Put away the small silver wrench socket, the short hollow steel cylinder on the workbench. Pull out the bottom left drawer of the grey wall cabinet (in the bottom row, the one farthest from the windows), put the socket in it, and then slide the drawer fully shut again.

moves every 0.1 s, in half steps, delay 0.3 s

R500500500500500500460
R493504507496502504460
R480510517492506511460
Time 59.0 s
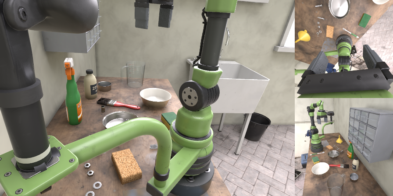C526 R506515394500600500563500578094

R461518537482510524460
R441524554475514537476
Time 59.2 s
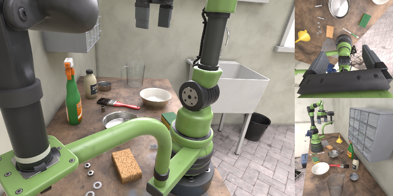C526 R505515395498600499563502577057

R426532570468520547500
R416536580465524556500
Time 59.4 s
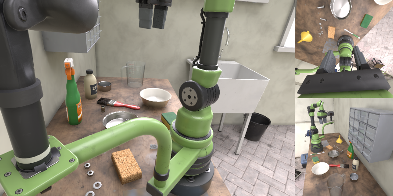C526 R503516397494600496565507576029

R409538587463526561500
R408536592463526564500
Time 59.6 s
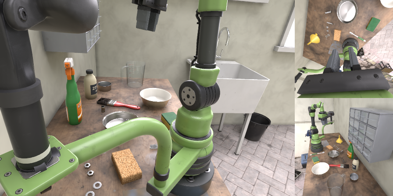C526 R495519404477596485567527569026

R408536592463528567500
R411534592464530565500
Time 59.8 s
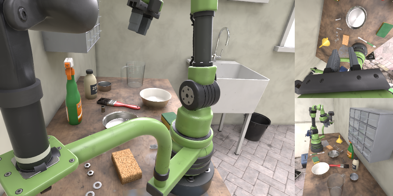C526 R487523412459588476565547560026

R412534593464532565500
R413532594467532565500
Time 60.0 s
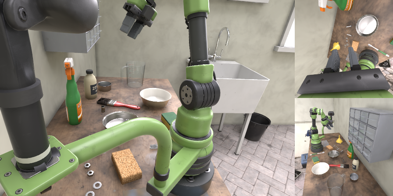C526 R479526419441575471559565549026

R416532594467534565500
R419530594467536565500
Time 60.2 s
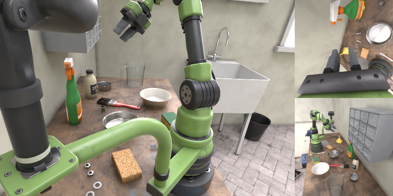C526 R474528425429564470552576539026

R423530590468536561500
R430528583471534555500
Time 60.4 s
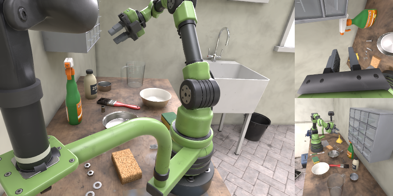C526 R466531433416546471539588527026

R444522569477528547500
R458516551482522536500
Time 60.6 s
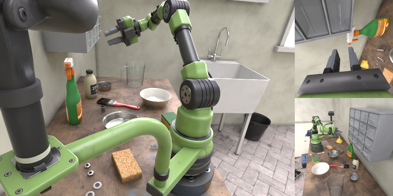C526 R459533441406526477524596514026

R475510531489514523500
hold
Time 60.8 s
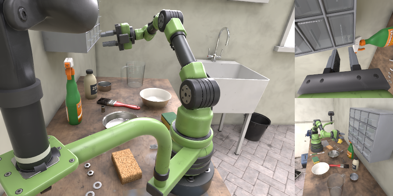C526 R454536448402511484510599505026

R494502506499504504500
R497500500
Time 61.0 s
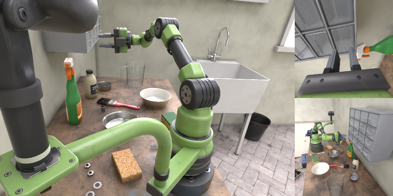C526 R451537451401501489501600500026

hold
hold
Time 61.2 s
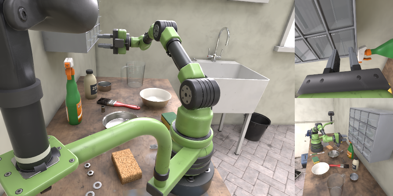C526 R451537452401500489500600500026

R486498497
R472498498
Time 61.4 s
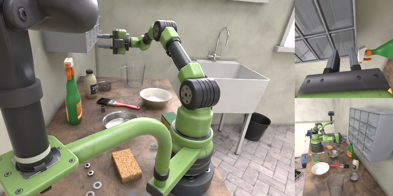C526 R451537452401500490500600500026

R463498498
R463498498500500500494
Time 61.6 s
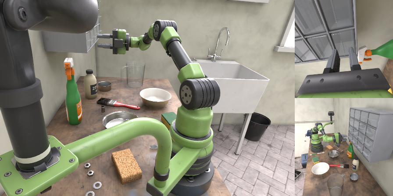C526 R450537452401500490500600500026

R472498498
R480500497
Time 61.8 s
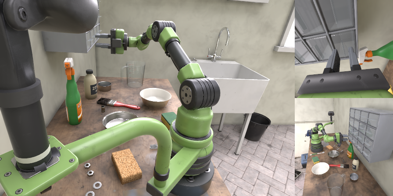C526 R447537451401500490500600500026

R490500499
hold
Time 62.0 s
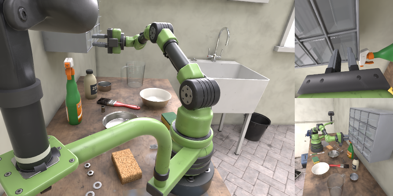C526 R444536451401500490500600500020

hold
R500500500500500500480
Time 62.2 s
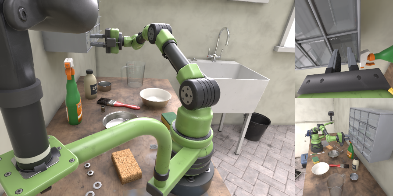C526 R443536451401500490500600500020

hold
hold
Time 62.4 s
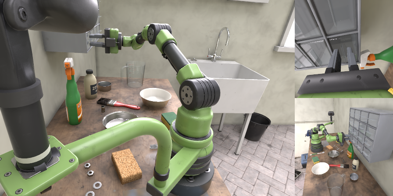C526 R443536451401500490500600500020

hold
R501500501
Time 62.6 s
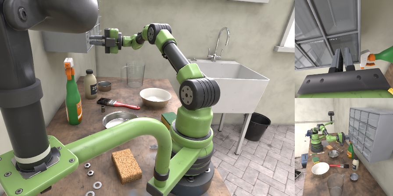C526 R443536451401500490500600500002

R509500503
R520500503
R538500504
R555500506
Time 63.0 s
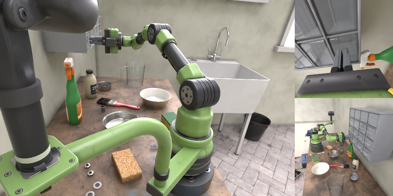C526 R443536451401500490500600500002

R571500508
R581500509
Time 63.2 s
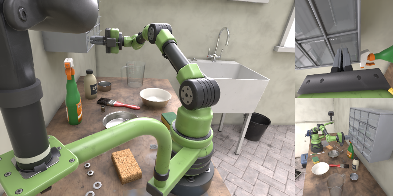C526 R445536451401500490500600500002

R586500509
R585500510
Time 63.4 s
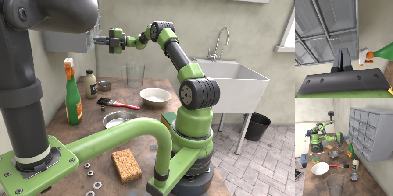C526 R450536452401500490500600500002

R575500509
R564500506
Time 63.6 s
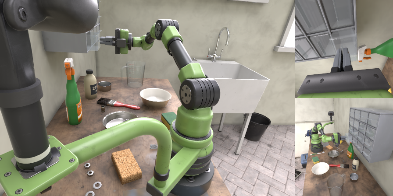C526 R457536452401500490500600500002

R548500505
R535500504
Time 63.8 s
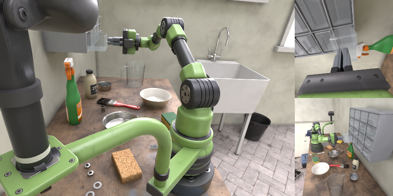C526 R464536453401500490500600500002

R520500503
hold
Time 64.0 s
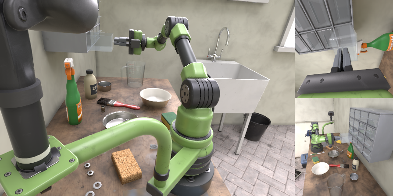C526 R470536454401500490500600500002

hold
hold
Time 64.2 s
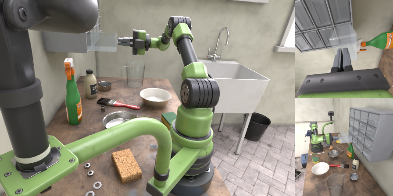C526 R473536454401500490500600500002

R500500500
hold
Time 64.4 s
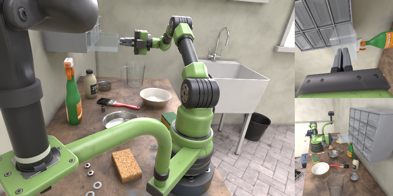C526 R473536454401500490500600500002

hold
hold
R500500500500500500524
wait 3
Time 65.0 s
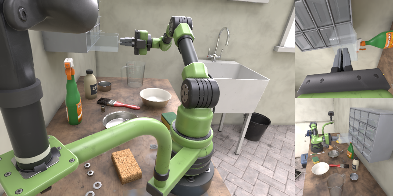C526 R473536454401500490500600500002

hold
R516500501
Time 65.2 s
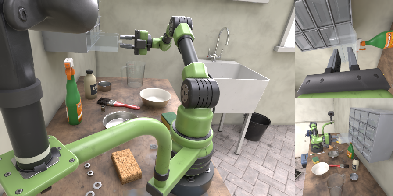C526 R473536454401500490500600500026

R534500502500500500522
R552512501503502491500
R559530496508502477500
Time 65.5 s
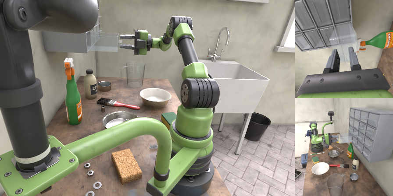C526 R473536454401500490500600500026

R551556488517502460500
R535578478522500443500
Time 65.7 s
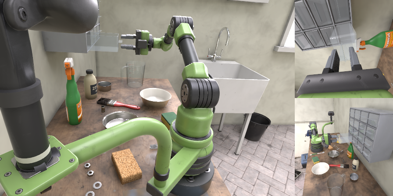C526 R478537454401501490501600501048

R514592472526498433500
R498598467529494428500
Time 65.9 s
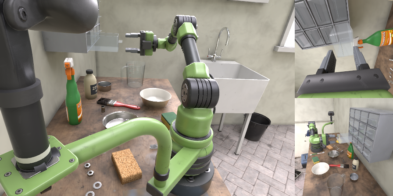C526 R482539454401508491508600503048

R487598465530492429500
R481598465533490429500
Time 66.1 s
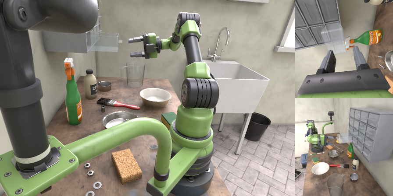C526 R485546452404525492525596509048

R476598465533490429500
R470600465535488430500
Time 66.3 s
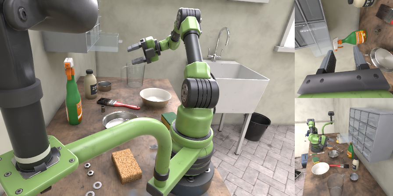C526 R484555449411546494544588518048

R463602466537486433500
R457604467540482436500
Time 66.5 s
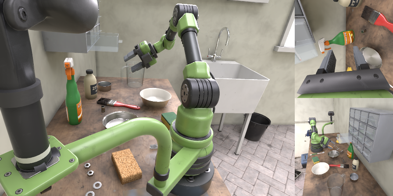C526 R482566445427568498564571530048

R446606472543478442500
R436608480543472447500
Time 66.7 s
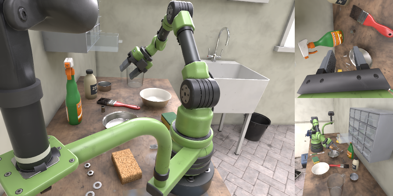C526 R479572443438579501573557536048

R429598490538468459500
R429584498528468469500
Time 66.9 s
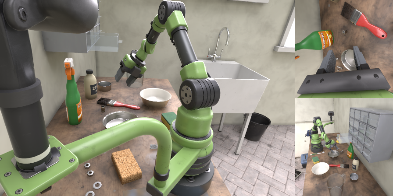C526 R474584439458590510581533549048

R442564505517476477500
R456546508510484484500
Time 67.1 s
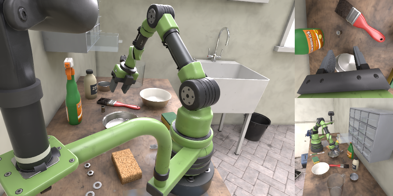C526 R470591438468593516580518557048

R476526507507492490500
R489512506503496494500
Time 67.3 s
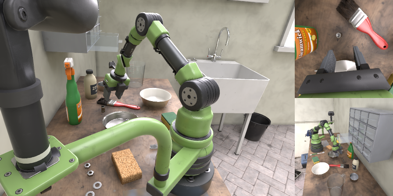C526 R464598438474594520576507565048

hold
hold
